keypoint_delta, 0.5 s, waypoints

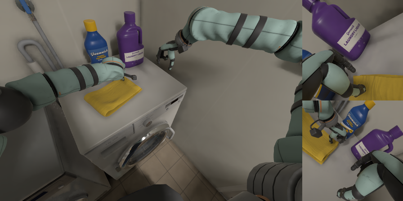R 76 269 440, 0 100 0, -72 0 69, 32, tips 13 9 105, 13 70 106, 5 37 62. L -123 394 509, -2 95 30, 8 30 -95, 20, tips 12 -16 104, 13 -62 105, 5 -36 62. Base. Head -20 38. Camera 1289, 5 76 65, 100 -7 0

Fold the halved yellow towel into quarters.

R500500500503500497497500503t500500500i500500500m500500500 L497462484501500495500498504t500501500i500499500m500500500 B500500500
